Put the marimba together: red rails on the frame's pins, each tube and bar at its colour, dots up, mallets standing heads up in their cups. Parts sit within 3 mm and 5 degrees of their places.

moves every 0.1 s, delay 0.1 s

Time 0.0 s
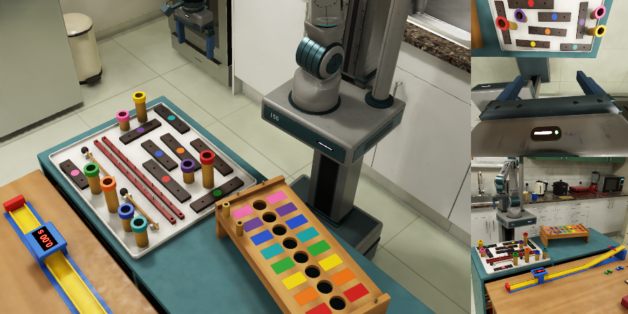C543 R470706587499600499428500570110e553619591

hold
B496500498
B486500495
B471500489
B458501483
B448501479
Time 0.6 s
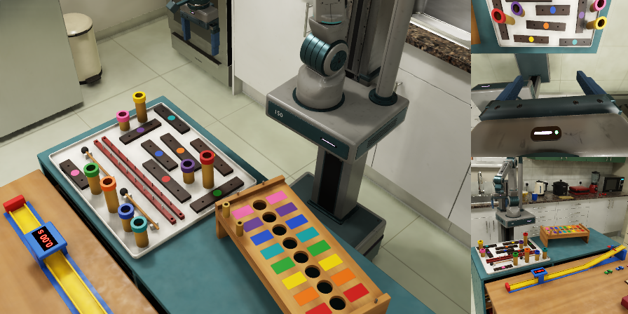C543 R477706597499600500430500572110e561619599

B442501478
B439501479
B440501477
B445501479
B454501483
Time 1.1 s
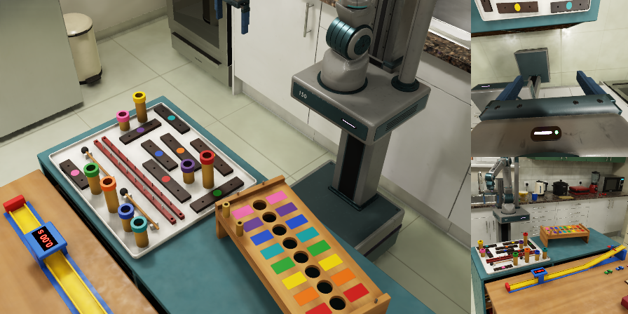C543 R501706627499600499436500577110e584619622

B466501488
B479500493
B493500497
B503500491
B510500478
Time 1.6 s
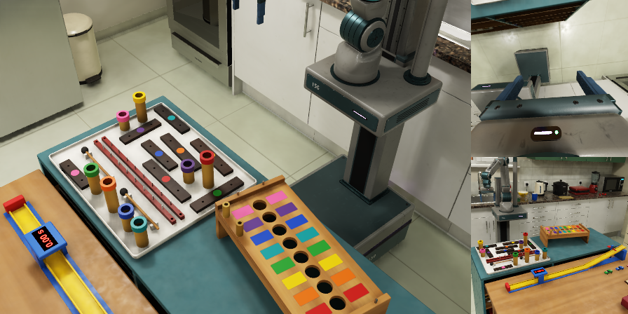C543 R508706636499600499439500579110e591619629

B513500462
R500500501 B517499449
R500500501 B520499438
B523499431
B525498427
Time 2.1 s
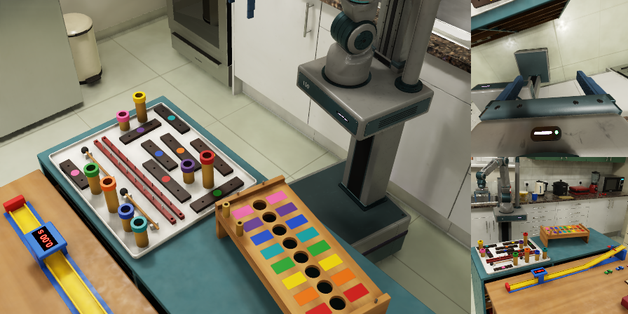C543 R502706651499600500455500589110e582619627

R500500501 B526498424
B526498425
B525498429
B523499435
B519499445
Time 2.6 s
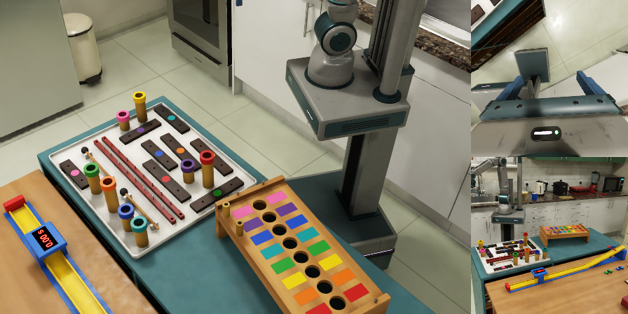C543 R498706673499600500481500598110e569619629

B515499456
B511499468
R500500499 B506500483
B503500498
B503500512
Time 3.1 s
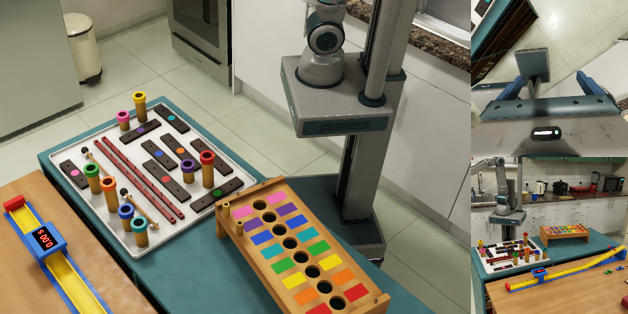C543 R498706681499600500491500600110e564619630

B508500526
R498500499 B513500540
B517501551
B520501561
B523501568
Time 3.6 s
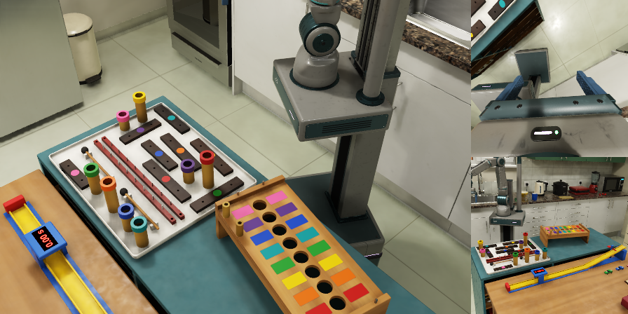C543 R484706666499600500476500597110e557619626

B525501573
R500500499 B526502577
R500500499 B526502579
B525502576
B524502570
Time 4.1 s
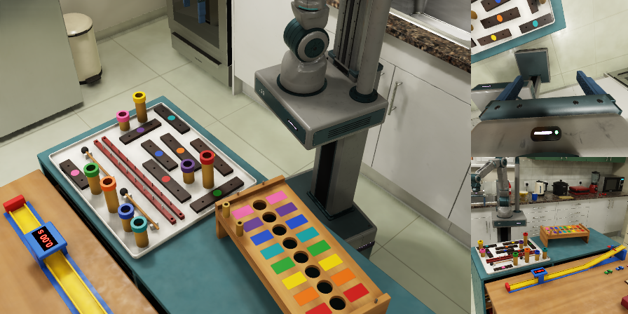C543 R463706633499600500450500587110e544619615

B522501563
B518501553
B514501542
B510501530
R501500501 B506500516
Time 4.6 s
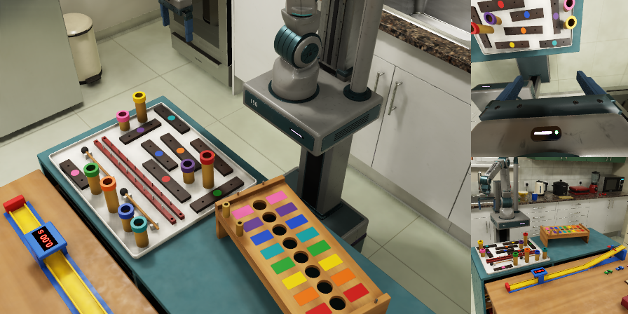C543 R455706609499600500435500576110e538619606

R500500502
hold
hold
hold
hold
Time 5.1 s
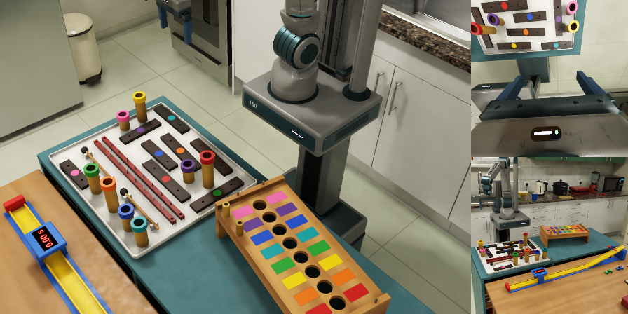C543 R454706608499600499434500575110e538619605

R497498494500500500460
R494497486500500500460
R488505474500500500468
R484515465
R481522460
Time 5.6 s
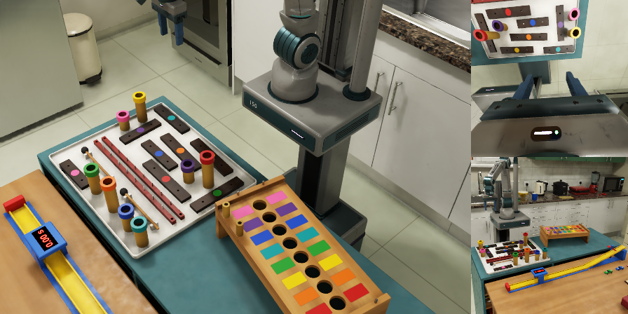C543 R450708598499600499434500575066e532619601

R481526459500501500500
R482529459
R483531461
R483532462
R483534463
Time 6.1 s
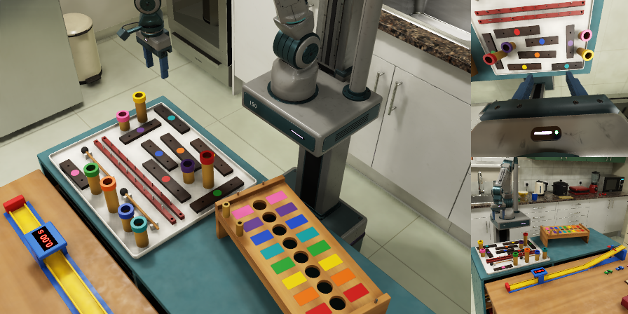C543 R440724576500600500435500576066e517625586

R483535464500501500500
R484536465
R485537467
R486539468
R486541470
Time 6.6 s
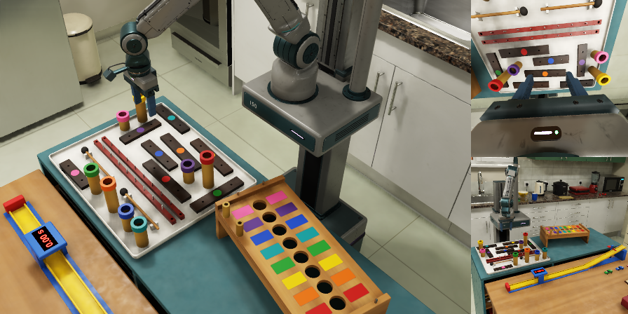C543 R431744558500600500436500577066e502636572

R487542471
R489544475
R490545478
R492544483e481529480
R495541489
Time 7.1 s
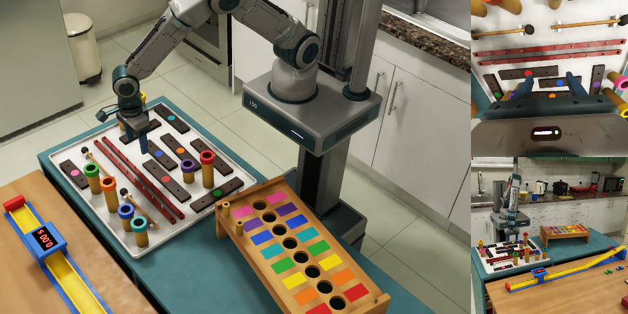C543 R425768545501600500436500577066e489651560

R498530494
R499519498
R500509500
hold
hold
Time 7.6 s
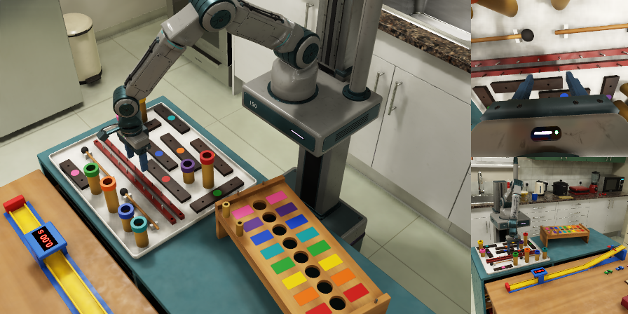C543 R425778543500600500436500577066e485657557

hold
hold
R499507499500501500500
R499514499
R499519499
R500520500500500501500
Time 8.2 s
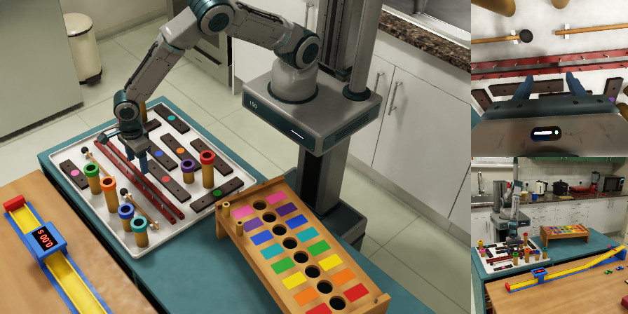C543 R424783543500600500436500577066e483660556

R500516500
R501511500
R500505500
R500502500
hold
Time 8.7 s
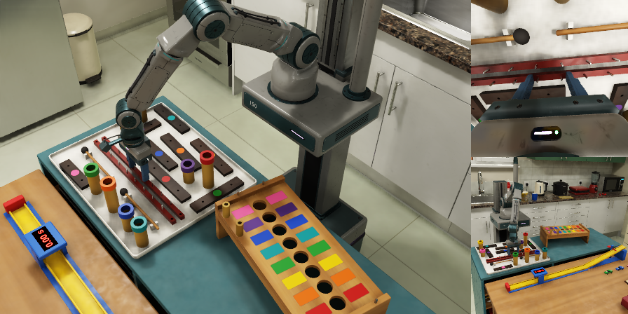C543 R424788543499600500436500577066e481663556

R500500500500500500460
R500500500500500500460
R500500500500500500460
R500500500500500500490
R500500500500500500490
R500500500500500500490
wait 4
R500491500
R501480499
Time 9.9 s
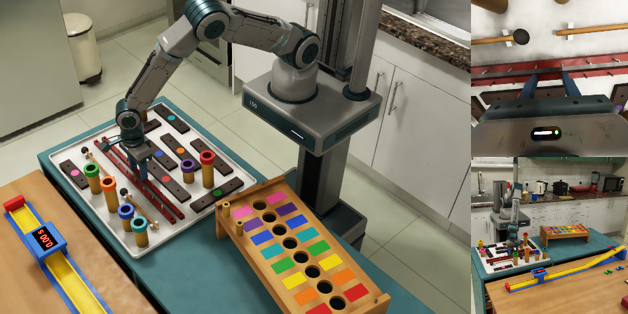C543 R424788543500600500436500577051e481663556

R506467494
R513459488500501500500
R520457481
R525461475500502500500
R528466471
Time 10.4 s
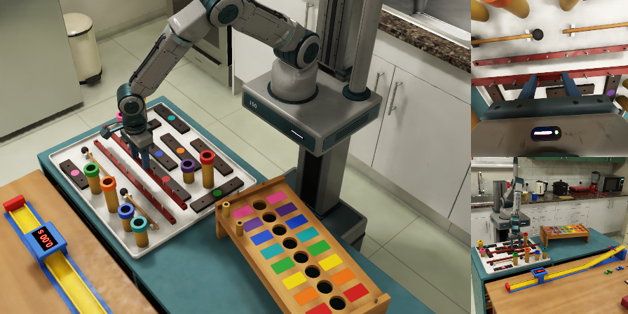C543 R431769536499600499437500578051e495649556

R530469469501502499500
R532472467501503499500
R533474466500503500500
R534476466500502500500e531489493
R534478466500502500500
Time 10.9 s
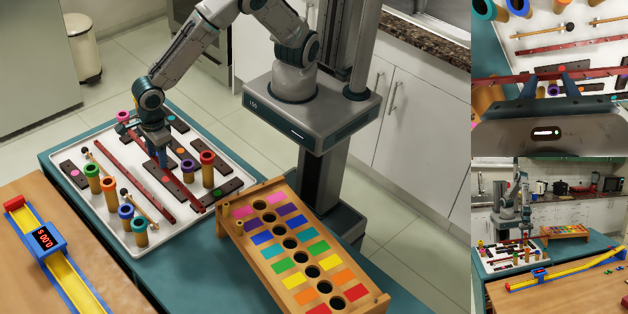C543 R448753519499600500441500581051e511641552

R534480464500502500500
R535481464500503500500
R535481464
R535483464500502500500
R536485464500503500500
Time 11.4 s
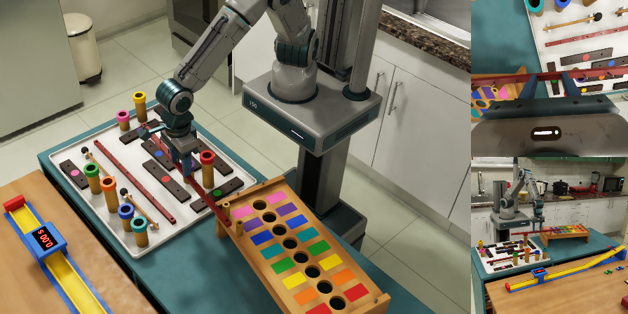C543 R467743499499600500445499583051e525639549

R536486463500503500500
R537488462499502500500
R537490462499502499500
R537491463500503499500
R537492462500503500500e519510484
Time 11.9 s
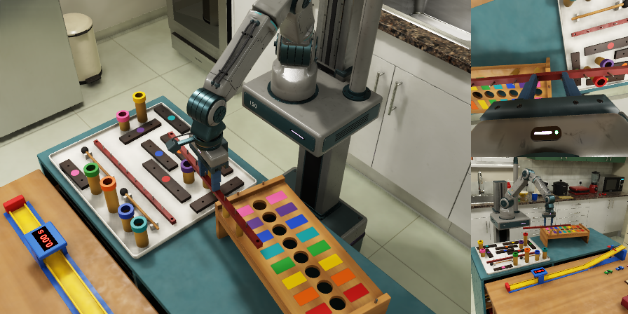C543 R487736479500600500449500586051e534641544

R537494462500502500500e519513483
R538496462500502500500
R537500462500503500500
R537503462499503500500
R536509463499502500500
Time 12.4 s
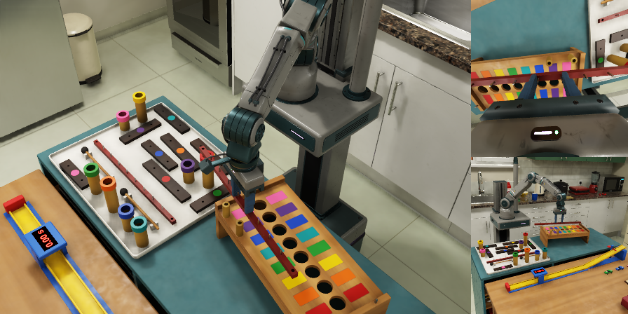C543 R507734459500600501454499589051e543650533

R534516465500502500500
R529524471500502500500
R521529479
R511526489
R504519496
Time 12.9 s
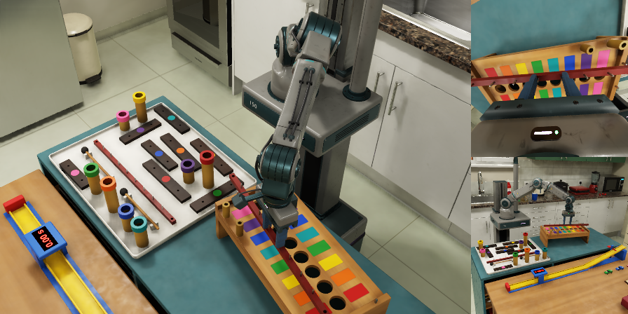C543 R523745443500600501456499590051e547663523

R501509499
hold
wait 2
R499500500500501500500
R500501501
R502502502
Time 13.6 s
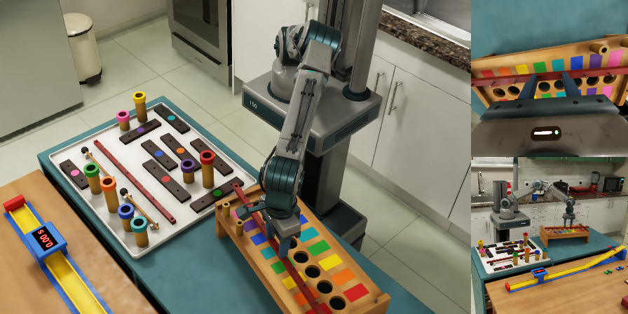C543 R523749443500600500457500590051e547664523

R503503502499500499500
R502504502
R500504501
R500504500
R500505500
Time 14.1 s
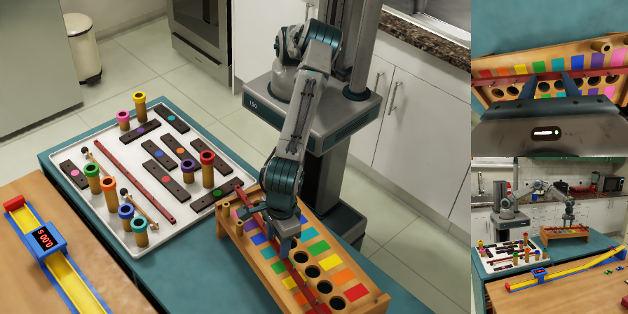C543 R524751443501600499457501590051e547664523

R500505500
R500505500
R500505500
R499504500
hold
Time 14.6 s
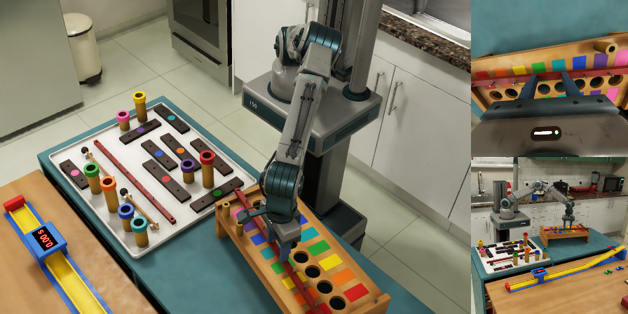C543 R524754443501600500457501590051e547665522

hold
R500500500500500500511
hold
hold
hold
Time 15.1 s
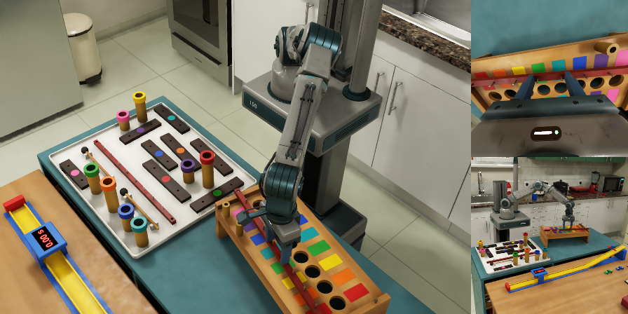C543 R524754443501600500457501590062e547665522

R500496501
R500488500
R498480502500499500500
R493475506500497500500
R485476513500493500500
R475482523500488500500
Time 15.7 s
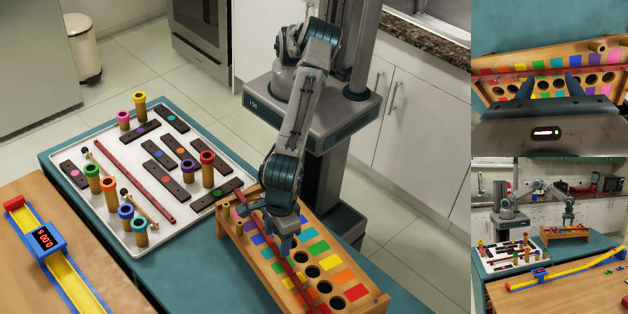C543 R522745445500600499454501589062e545659526

R467490531500484500466e488476518
R463496534500482500500
R463501534500481500500
R463504534501481500500
R463505534501481500500
